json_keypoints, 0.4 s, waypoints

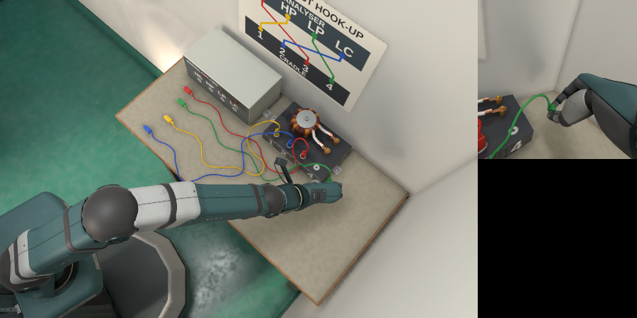R 777 -204 110, 51 18 -84, 68 -69 27, 2, tips 14 34 124, 16 58 126, 7 44 65. Camera 427 -319 1087, 18 30 -94, 84 -54 -2
{"arm": {"points": [715.4, -225.6, 211.1, 769.6, -196.4, 107.5, 784.5, -211.6, 113.4], "thumb": [13.9, 33.6, 124.0], "index": [16.4, 57.5, 125.6], "middle": [6.8, 44.0, 65.5]}}

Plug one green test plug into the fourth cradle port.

{"arm": {"points": [711.2, -205.7, 200.1, 781.3, -160.1, 113.4, 792.5, -176.4, 116.3], "thumb": [14.7, 38.7, 122.6], "index": [17.0, 52.4, 124.1], "middle": [6.7, 44.0, 66.1]}}
